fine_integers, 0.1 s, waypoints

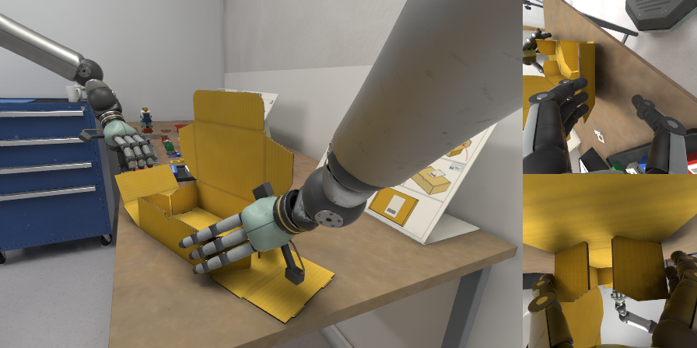R 470 -157 42, 7 80 -60, -100 9 0, 126, tips 0 -90 136, 23 89 137, 0 86 139, -23 97 134. L 478 230 77, -2 -68 -73, 1 73 -68, 65, tips 0 43 145, 23 -41 147, 0 -40 147, -23 -40 147. Base. Camera 148 -485 310, 73 62 -31, 65 -76 3
46976,-15696,4155,-15740,17216,7892,12610,0,-9023,13643,2303,8874,13708,0,8573,13909,-2303,9701,13409,47771,23040,7740,-224,-29121,11392,6510,0,4253,14533,2303,-4054,14663,0,-4026,14697,-2303,-4021,14665,0,0,0

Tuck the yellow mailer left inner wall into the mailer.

46911,-15714,3926,-15820,17140,7911,12610,0,-8802,13789,2303,8840,13728,-100,8536,13928,-2303,9430,13664,47806,23021,7739,-371,-29147,11344,6537,0,4224,14533,2303,-4092,14648,0,-4022,14703,-2303,-4006,14671,-39,-54,2
